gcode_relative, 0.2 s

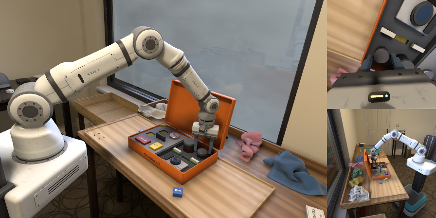R 503 -460 77, 0 0 -100, -11 99 0, 54. Camera -399 -601 645, 86 33 -39, 37 -93 5

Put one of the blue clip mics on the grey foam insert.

G91 G1 X-22.4 Y3.4 Z25.4 A-0.1 B0.0 C0.5 S54.1
